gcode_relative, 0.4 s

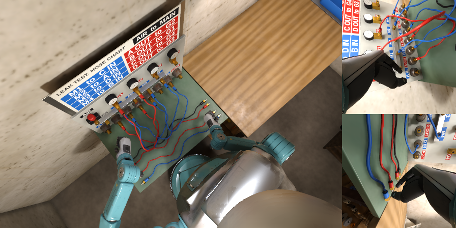R 301 -279 899, 7 -70 -71, 100 8 2, 7, tips 15 31 124, 16 62 125, 6 44 74. L 478 232 1090, 49 40 -77, -64 77 0, 8, tips 15 -30 124, 16 -63 125, 6 -43 74. Base. Camera 236 106 2104, 19 -16 -97, -64 -77 0

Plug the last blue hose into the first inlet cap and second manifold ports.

T1 G91 G1 X-12.4 Y5.5 Z-6.8 A0.1 B-0.2 C-2.8 S7.2
T2 G91 G1 X-53.3 Y26.1 Z-72.6 A0.3 B-0.5 C1.6 S8.3
